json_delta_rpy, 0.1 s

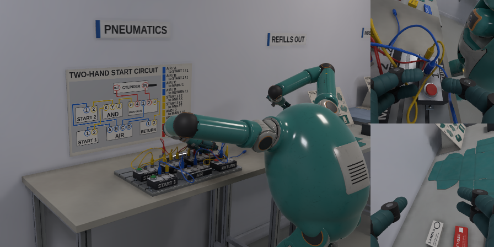R 456 -390 1076, 46 -78 -42, -87 -32 -36, 70, tips 0 -44 144, 12 43 146, -12 43 145. L 337 223 951, -26 -83 -49, -94 10 34, 26, tips 0 20 130, 12 -19 130, -12 -26 131. Base. Camera -902 1429 1489, 75 -62 -24, -64 -77 2

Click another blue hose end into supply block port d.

{"left": {"position": {"x": 1.4, "y": -1.2, "z": 14.9}, "rotation": {"roll": 1.5, "pitch": 2.5, "yaw": 2.0}, "grip": 0.17, "middle": {"middle_x": 0.0, "middle_y": 1.6, "middle_z": 0.0}}}
